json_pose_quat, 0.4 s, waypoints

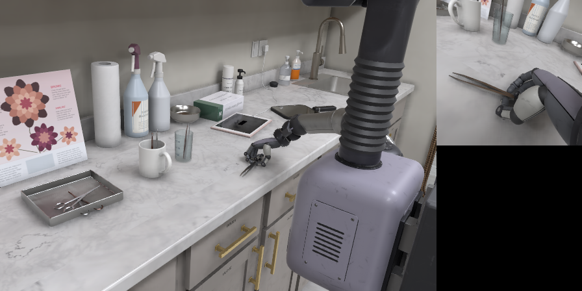R 497 -461 -2, -3 55 -84, 100 7 1, 6, tips 15 26 90, 15 52 91, 6 37 62, -9 34 55. Camera -106 578 558, 54 -75 -38, -79 -61 6
{"arm": {"position": [0.497, -0.461, -0.002], "rotation": [0.206, -0.653, -0.702, -0.197], "gripper": 0.006, "thumb": [0.015, 0.026, 0.090], "index": [0.015, 0.052, 0.091], "middle": [0.006, 0.037, 0.062], "ring": [-0.009, 0.034, 0.055]}}

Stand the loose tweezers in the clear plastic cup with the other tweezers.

{"arm": {"position": [0.497, -0.461, -0.004], "rotation": [0.206, -0.653, -0.702, -0.195], "gripper": 0.001, "thumb": [0.014, 0.027, 0.089], "index": [0.015, 0.047, 0.090], "middle": [0.006, 0.037, 0.061]}}
